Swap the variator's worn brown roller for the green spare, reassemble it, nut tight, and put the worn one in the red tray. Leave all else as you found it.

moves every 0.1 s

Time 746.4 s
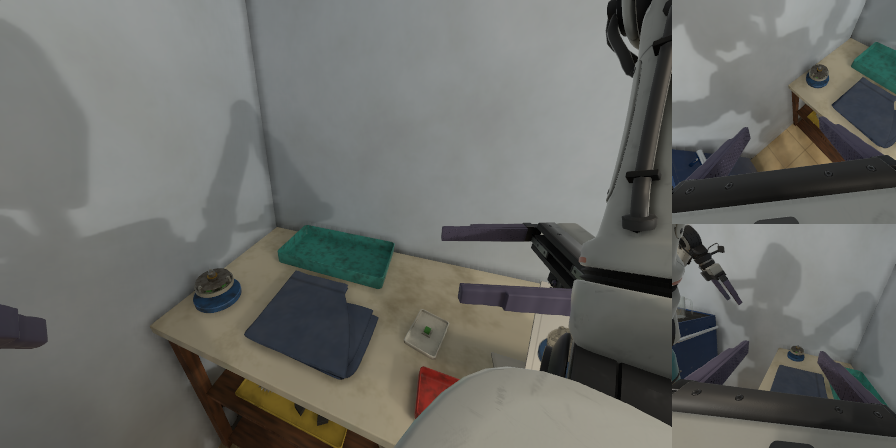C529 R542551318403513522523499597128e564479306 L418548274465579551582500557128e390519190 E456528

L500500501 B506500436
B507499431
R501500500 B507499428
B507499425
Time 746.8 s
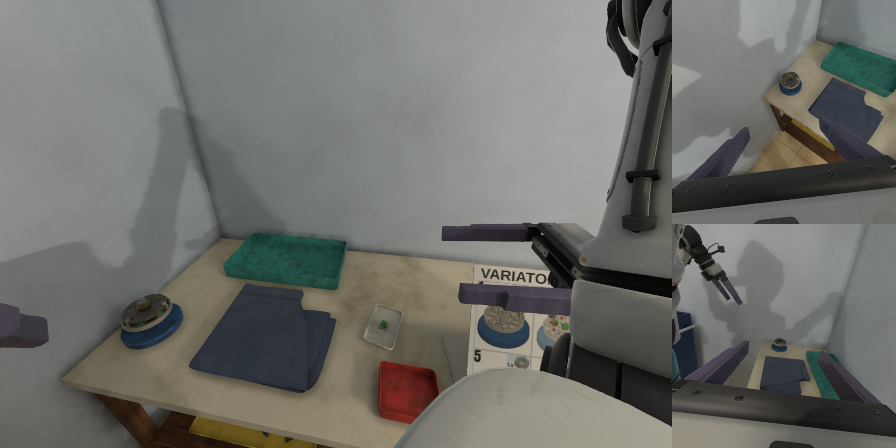C529 R542551318403513523523499597128e564479306 L418548275465579551582500557128e390519189 E456528

B507500422
B507500421
B507500420
B508499420
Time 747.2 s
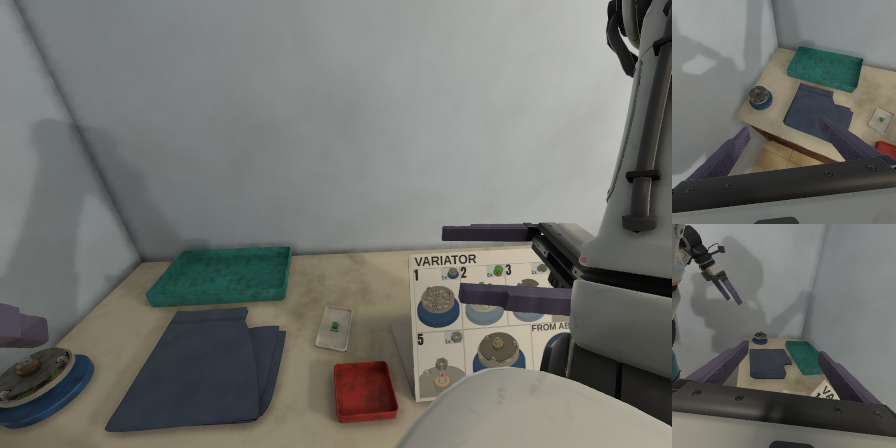C529 R542551318403513523523499597128e564479306 L418548275465579551582500557128e390519189 E456528

B508499422
B507499424
B507500427
B506500430
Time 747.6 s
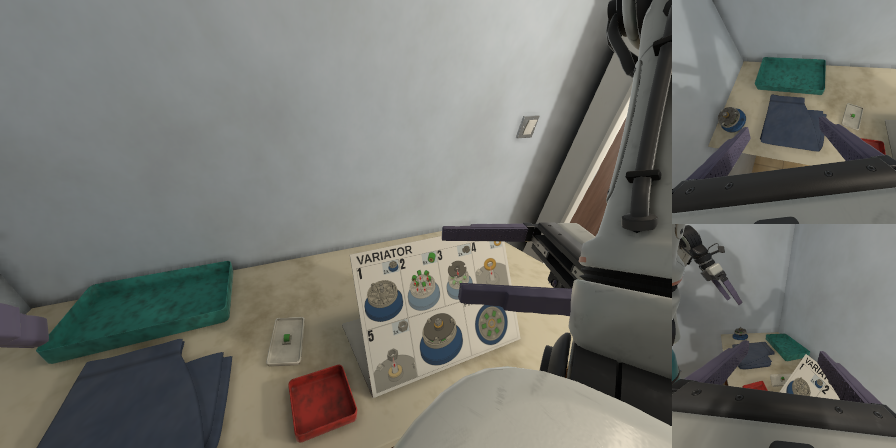C529 R542551318403513523523499597128e564479306 L418548275465579551582500557128e390519190 E456528

B506500435
B506499440
B505499446
B504500452
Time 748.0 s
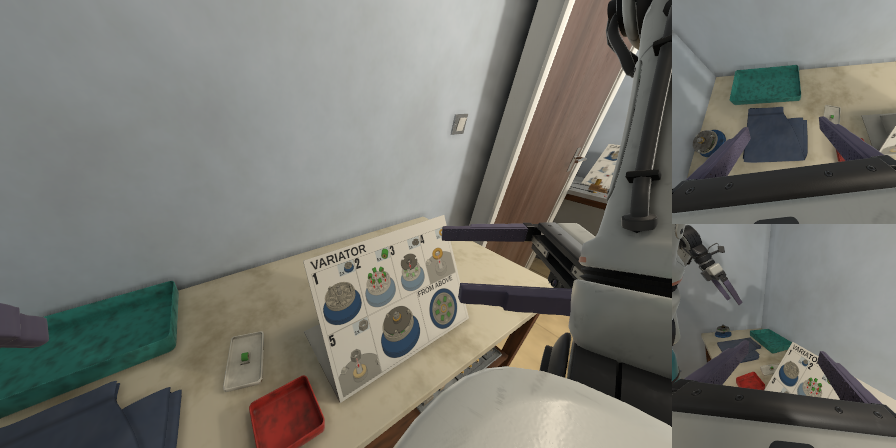C529 R542551318403513523523499597128e565479306 L418548275465579551582500557128e390519190 E456528

B504500459
L499500499 B503500467
B502500475
R499500500 B502500483
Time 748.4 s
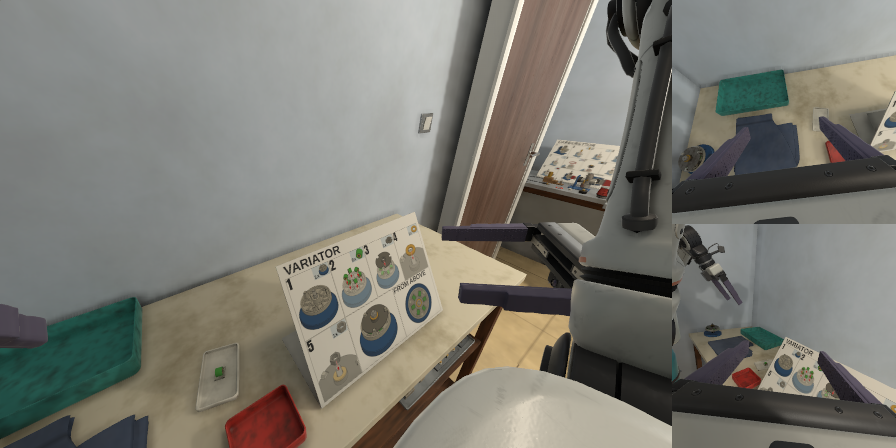C529 R542551318403513522523499597128e565479305 L418548275465579551582500557128e389519192 E456528

L500500499 B501500491
hold
L500500499
hold
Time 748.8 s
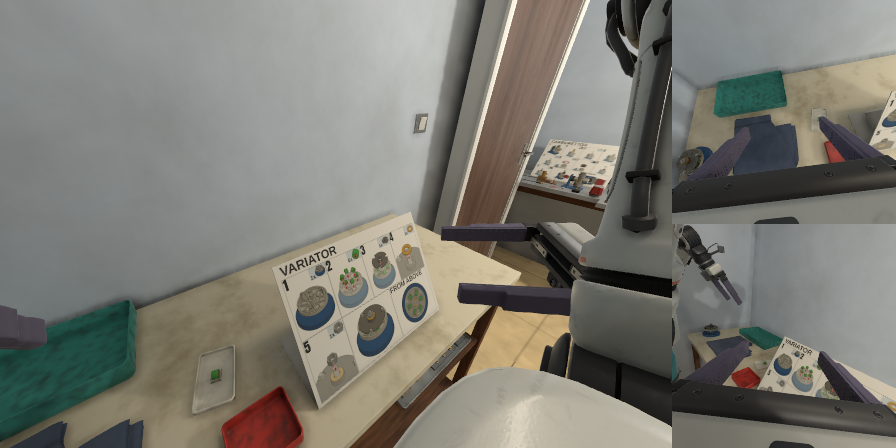C529 R541551318403513522522499597128e566479305 L418548274465578551582500557128e389520193 E456528

hold
hold
E507502
E527506
E557513
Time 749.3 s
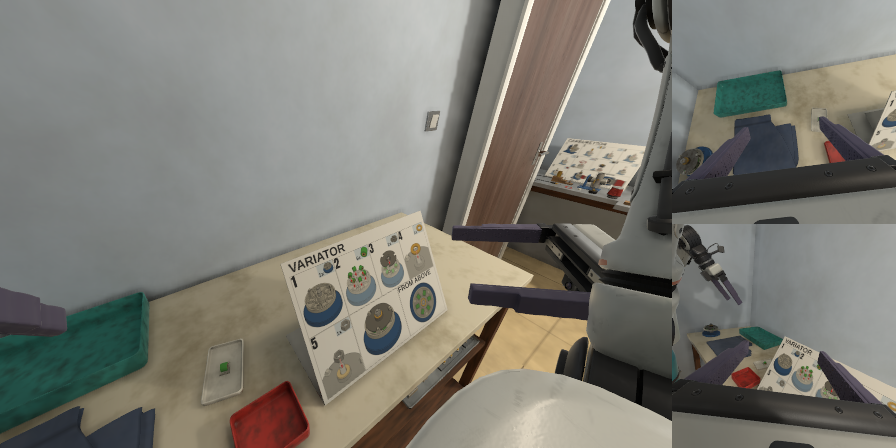C529 R547551315405513529529499596128e571479301 L421547280468578553586500551128e387519200 E459529

E589520
E617526
E637530
E646532
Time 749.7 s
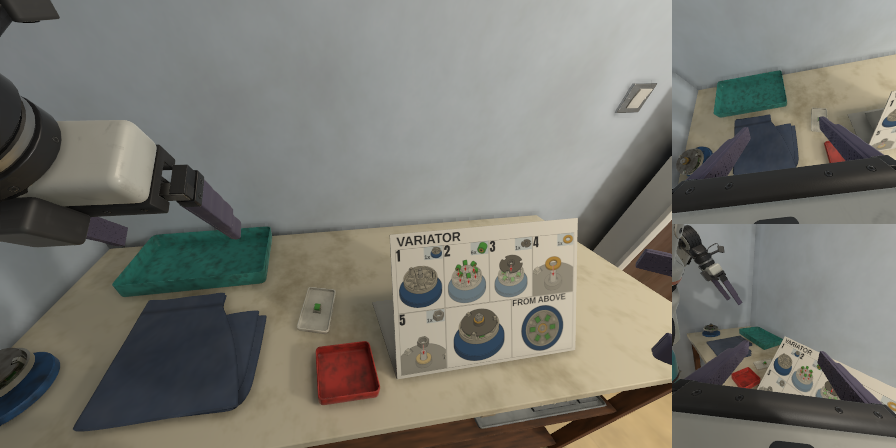C536 R585548282432513572572499569128e598476257 L458545313499578562600500502128e389516261 E489536

E643532
E629529
E606523
E574516
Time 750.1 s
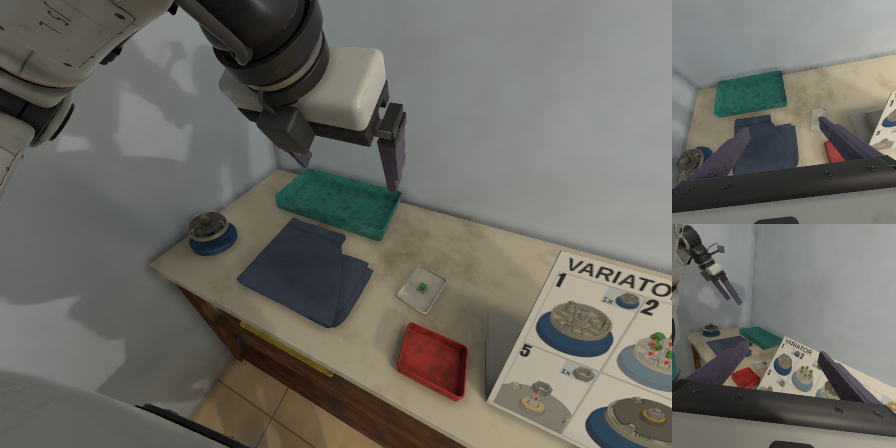C543 R601545231479513597598499521128e600473203 L509542324531578553586500449128e423514316 E520543

hold
hold
hold
hold
hold
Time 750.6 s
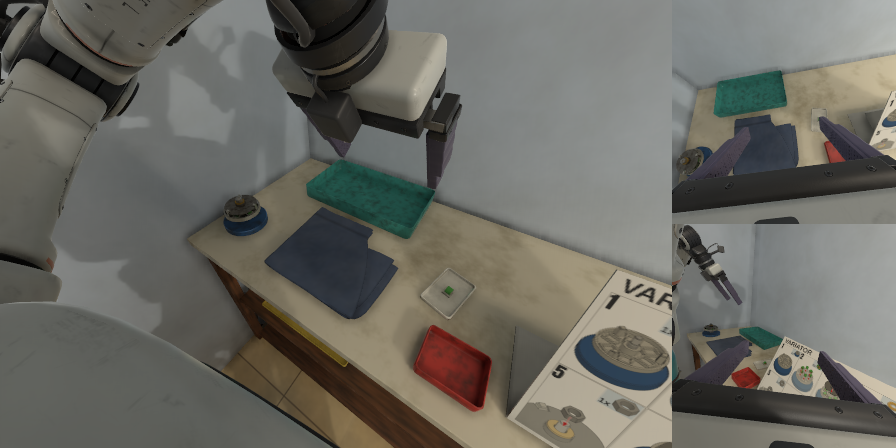C544 R601545221489513598599499511128e597473194 L518542323536578550581500441128e432513323 E526544

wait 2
L494505505501497500500
L486510511501493500500e487499497
L477517519501489500500e478499495
L468523526503485500500e476507496
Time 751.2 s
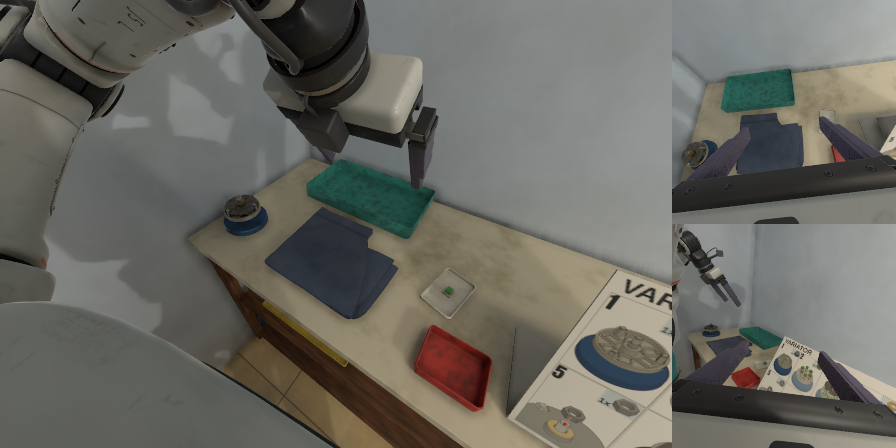C544 R601545221489513598599499511128e597473194 L513546328531578555587501450128e426514322 E526544

L464527529503482501500e478513498
L463528530503481501500
L463528530503481501500
L462528529503482501500
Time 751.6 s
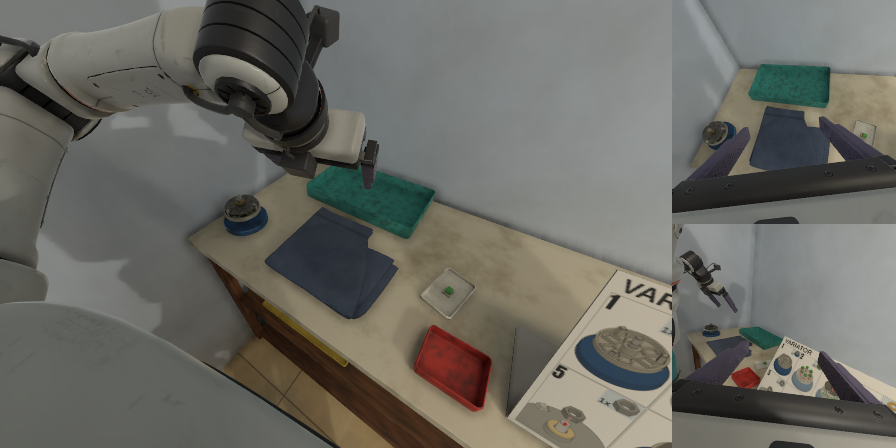C544 R601545221489513598599499512128e597473194 L496558341513575565597503476128e417520321 E526544

L462528529503482500500
L463528529503482500500
L462527528503482501500
L462527528504481501500e488513496
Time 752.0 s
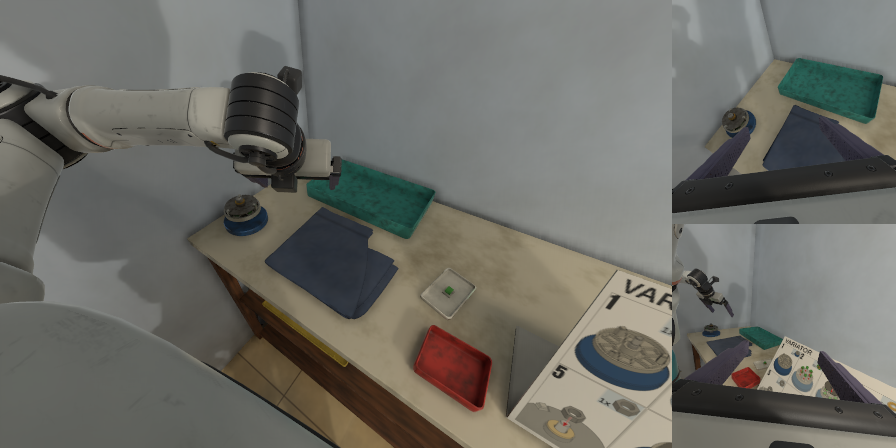C544 R601545221489513598599499512128e597473194 L479571354494572569600504504128e409529319 E526544

L463527528504481501500e489510496
L463527528503482501500
L463527527503482500500
L462528527503482500500
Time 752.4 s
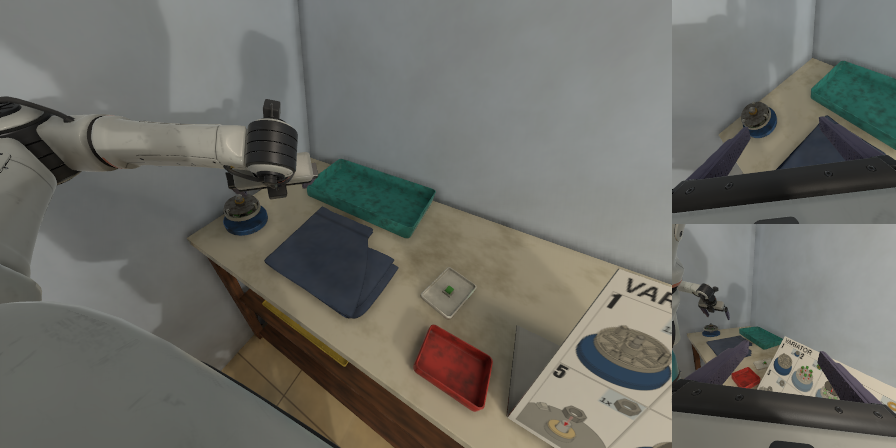C544 R601544221489513598599499511128e596472194 L462583367474569568594504533128e405533317 E526544

L462528527503482501500
L463527526503482501500
L464528526503482500500e504508502
L464528526504482500500
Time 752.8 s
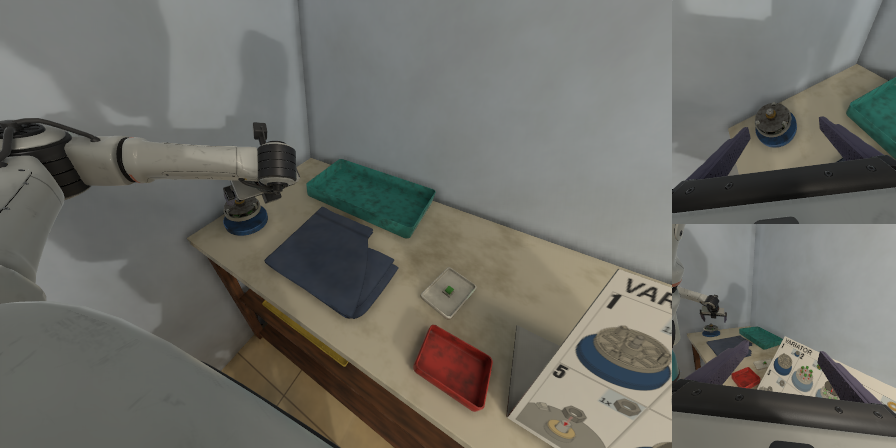C544 R601545221489513598599499511128e597473194 L445596379454566560581503559128e405539317 E526544

L465527525504482500500
L468526523503484500500
L477521517502488500500
L488514509501493500500
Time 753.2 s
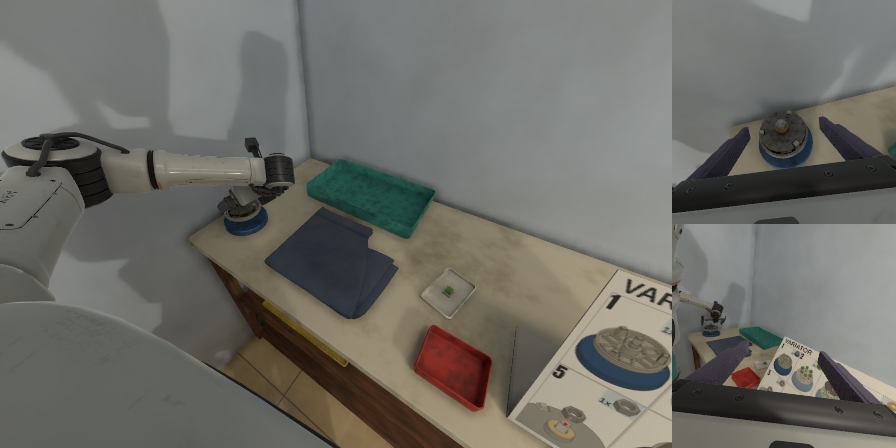C544 R601545221489513598599499511128e597473194 L431607388440563550564501577128e409544319 E526544

L496507504
L500502501501500500500
hold
L501500500500500500500
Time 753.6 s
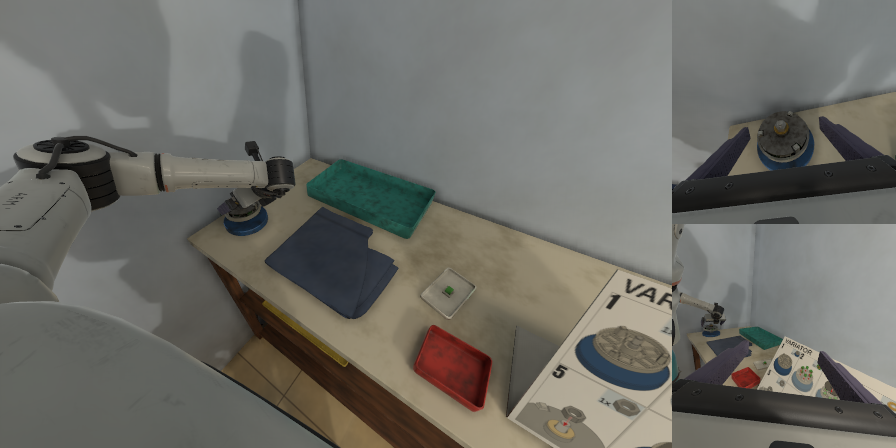C544 R601545221489513598599499511128e597473194 L430609389439562549562500578128e409545319 E526544

hold
hold
L496505502
L492512503
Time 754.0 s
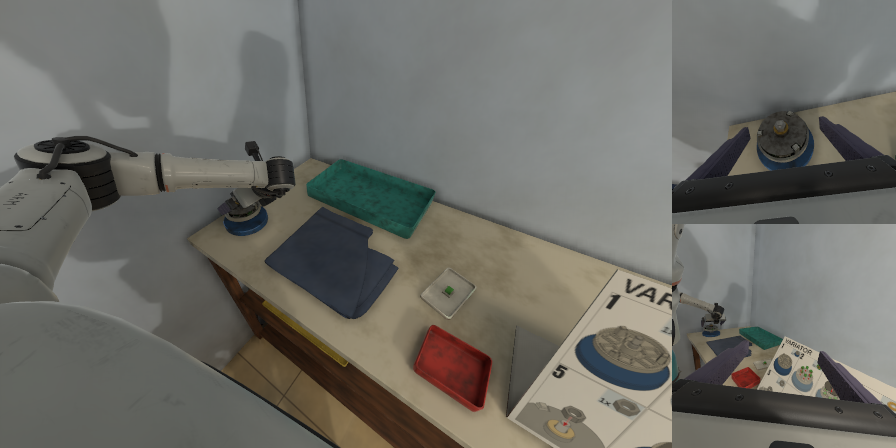C544 R601545221489513598599499511128e597473194 L429610390439562549562500578128e409545319 E526544

L489519504
L490523505
L493520503
L497514502
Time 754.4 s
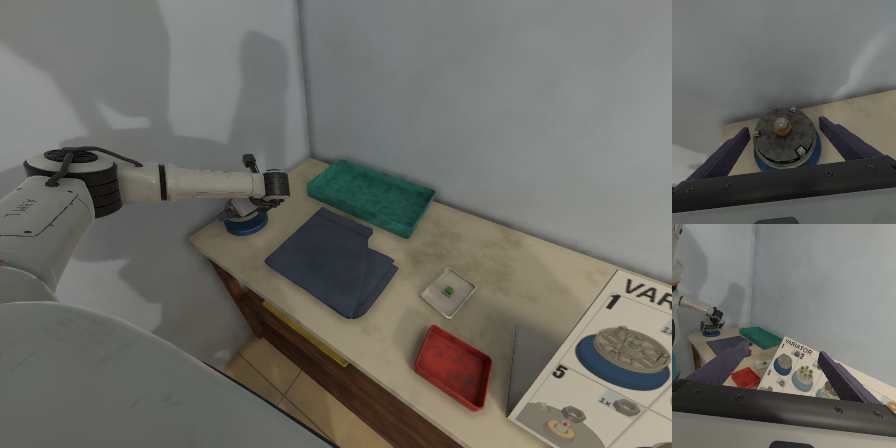C544 R601545221489513598599499511128e597473194 L425619391439562549562500578128e409548319 E526544

L499508501
hold
hold
L500500500500500500464
hold
